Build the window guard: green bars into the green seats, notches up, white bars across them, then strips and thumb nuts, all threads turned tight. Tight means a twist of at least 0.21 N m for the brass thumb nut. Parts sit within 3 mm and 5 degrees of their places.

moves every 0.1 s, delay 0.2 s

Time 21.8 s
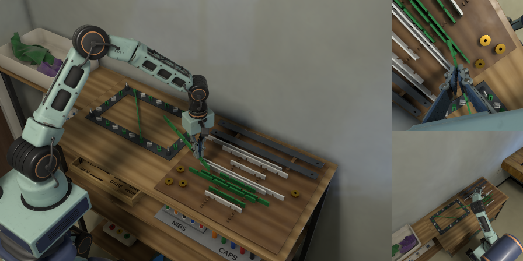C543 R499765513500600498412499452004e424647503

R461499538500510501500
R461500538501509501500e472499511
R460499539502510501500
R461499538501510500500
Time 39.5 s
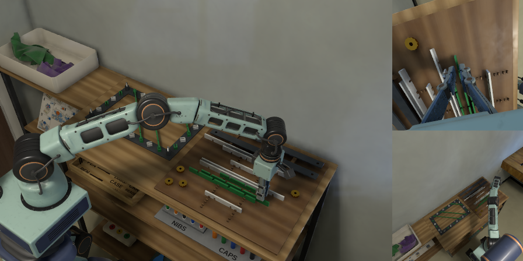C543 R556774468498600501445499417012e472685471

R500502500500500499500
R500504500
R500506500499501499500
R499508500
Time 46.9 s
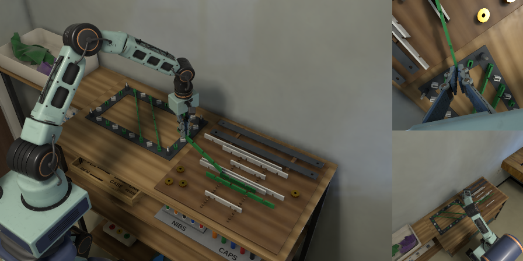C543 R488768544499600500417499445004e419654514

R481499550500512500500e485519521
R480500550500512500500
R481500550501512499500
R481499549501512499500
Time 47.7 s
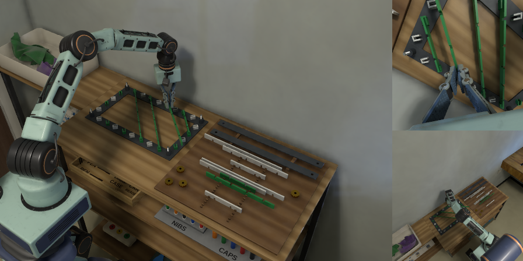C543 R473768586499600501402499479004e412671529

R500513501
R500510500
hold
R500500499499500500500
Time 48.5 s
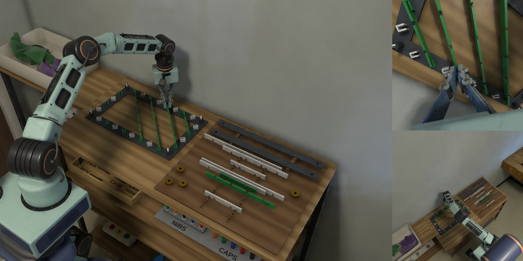C543 R472773589499600502402499481004e412674530

R501504499
R501505499
R500504499501500500500e498502502
R500503499
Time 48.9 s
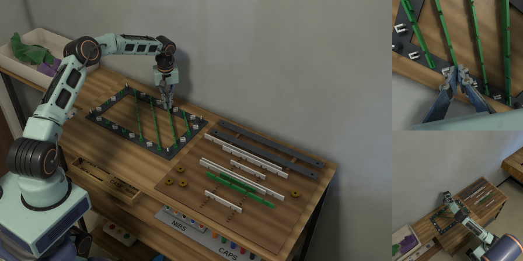C543 R472775589499600502402499482004e413675530

R500501497501500500500
R500502497
R500504499499500500500
R500506500498500500500
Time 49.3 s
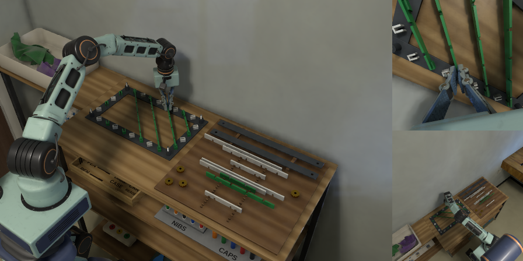C543 R472776588499600504402500482004e412674530

R501506500498500500500
R500505500499500500500
R500505500499500500500
R500504500
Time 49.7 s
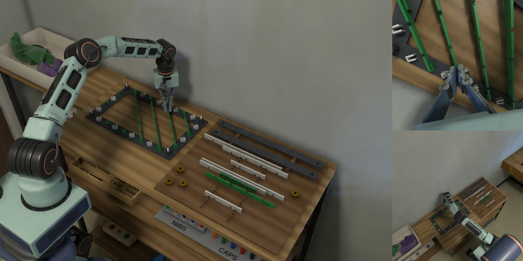C543 R472779588499600500402499482004e413678532

hold
hold
R500500500499500500500
hold
hold
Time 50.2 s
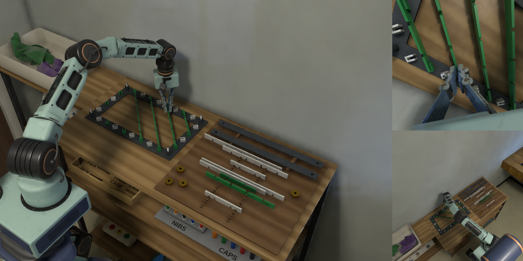C543 R472779588499600500402499482004e413679532

hold
R500499500
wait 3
R500500500500500500510
R500500500500500500506
hold
hold
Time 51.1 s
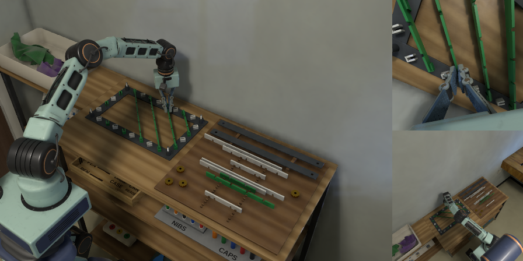C543 R472779588499600500402499482013e413679532

hold
R500497500
R500492499501500500500
R501481498
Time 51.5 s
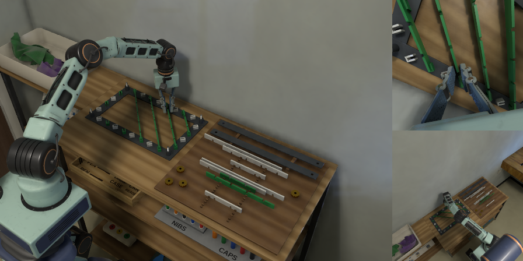C543 R472779588499600500402499482012e413679532

R504475493500499500500
R512479482500496500500
R519488470500494500500
R525495461500492500500
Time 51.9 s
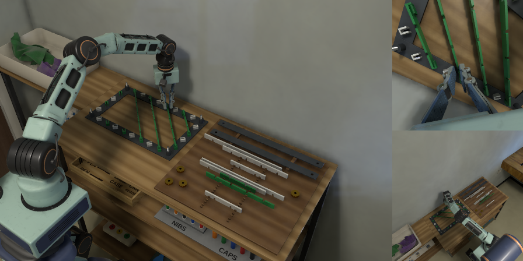C543 R474771586499600500402499481012e413672529

R528498456499490500500e511485487
R529500455499490500500
R529500454500491500500
R529500454500491500500
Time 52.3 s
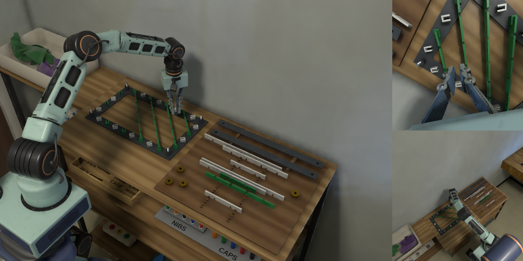C543 R484768569499600500405499468012e418664522

R529500454500490499500
R529500454499490499500e517493485
R528499456499491500500e517496486
R528500456499491500500e520496484
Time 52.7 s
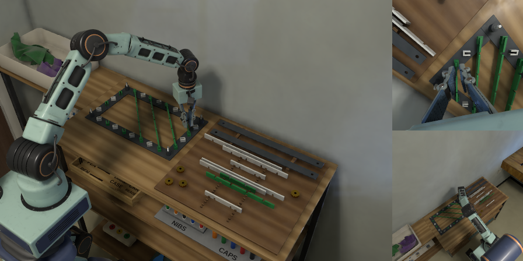C543 R497769549499600501411500454012e426659515

R529500454500490500500e521496482
R528500455500490500500
R529500454499491500500
R528500455499491499500
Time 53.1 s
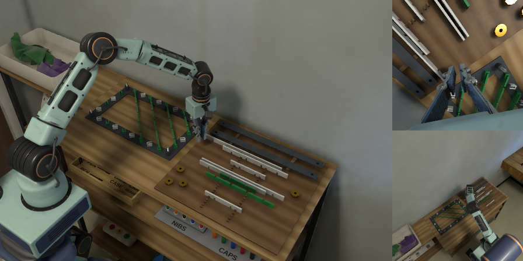C543 R509768529499600501419499442012e435658507

R528500456500490499500
R528500456500490500500
R529500454500491500500e522507481
R528500454500491500500
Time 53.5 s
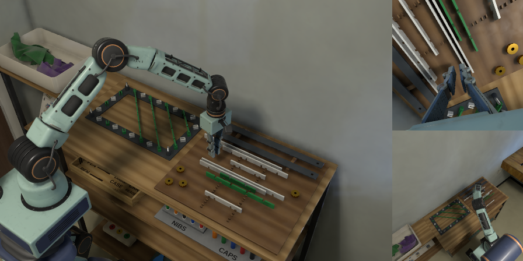C543 R521768509499600500428499431012e445658497

R527500455499490500500
R526500459499491499500
R522501465500493499500
R515504476500495500500
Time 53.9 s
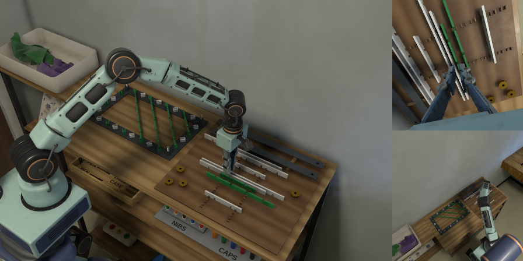C543 R533768489498600500439499421012e454662488

R507509489
R503511497
R501509499500500499500
R500505500
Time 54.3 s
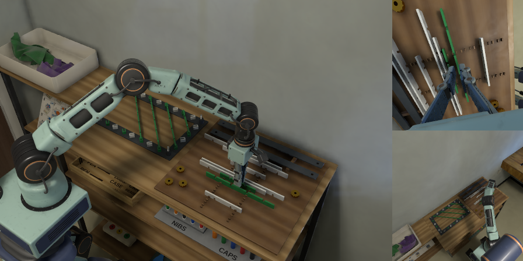C543 R538771481498600500444499417012e459666484

hold
hold
hold
R500503500
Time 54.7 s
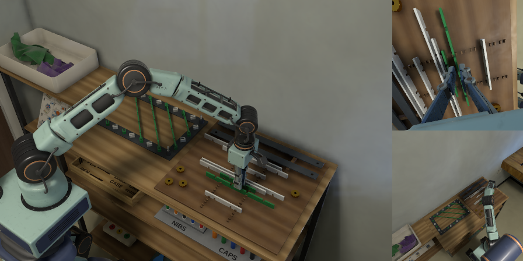C543 R538773480499600500444499417012e459666484

R500506501
R500509501
R500510500
R500509500
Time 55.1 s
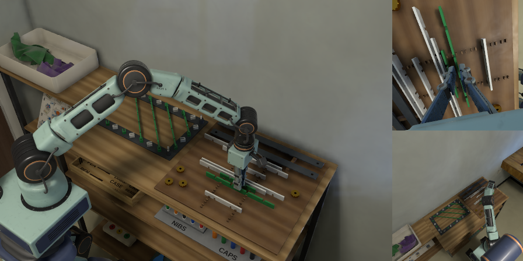C543 R538775481499600500444499417012e459667484

R499507500500500500488
R500504500
R500502500
hold
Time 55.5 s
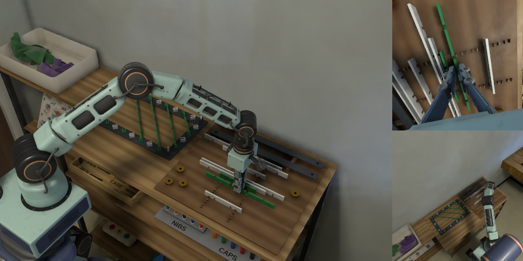C543 R538778481499600500444499417005e460668484

hold
R500497500
R500490500e496497503
R500477501
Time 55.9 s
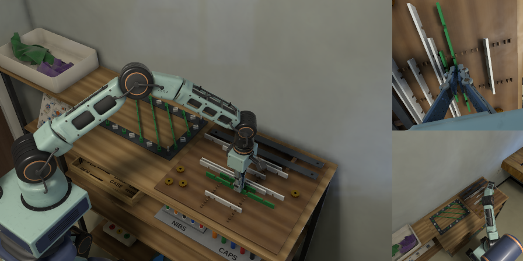C543 R538778481499600500444499417004e460668484

R498467502
R492468508500501500500
R483479516500503500500
R472490526500506500500
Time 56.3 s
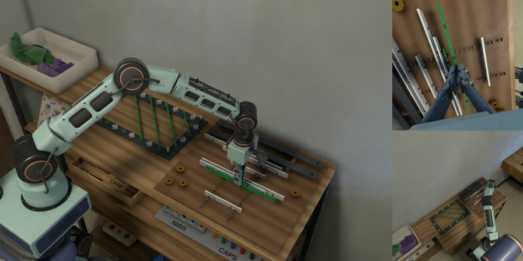C543 R536767482499600500443500418004e456662485

R464496533500508500500
R460499537500508501500e470483522
R460499538500507501500e471486522
R460500538500507501500e471487518
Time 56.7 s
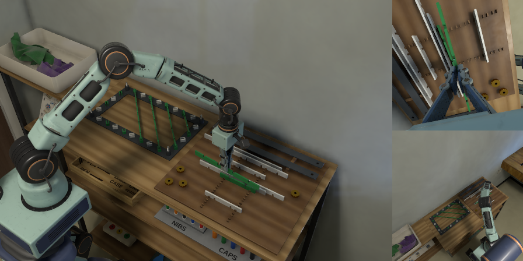C543 R522764496500600500435500424004e444654492

R459499538500508501500e471488515
R459499538500508501500e471490514
R460499537500508501500e471491514
R459500538501508501500e471493513
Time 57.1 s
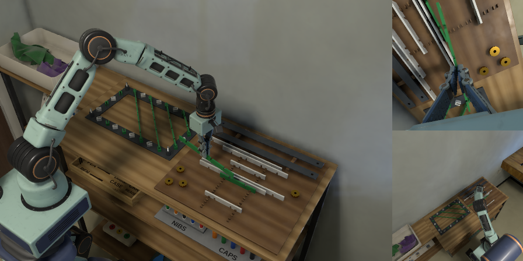C543 R505764513499600500427499432004e431648500

R460500538501508500500
R460500538500507500500
R459499538500507501500
R460499537500508501500
